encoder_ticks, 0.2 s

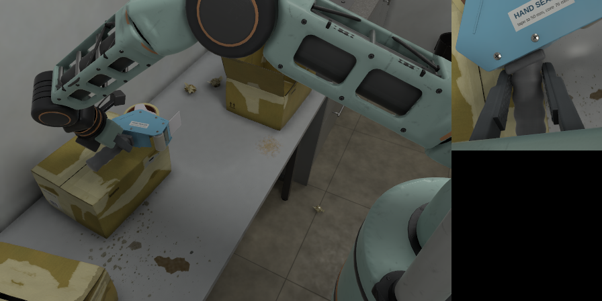R joints -51 64 8 65 -39 65 -56, 500 492 200, 31 -36 -88, -73 -68 1, 32. Torso joints 153. Camera -149 444 791, 68 -21 -70, -29 -96 0
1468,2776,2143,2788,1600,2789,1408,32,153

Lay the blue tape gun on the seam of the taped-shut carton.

1459,2777,2145,2793,1540,2736,1324,0,153
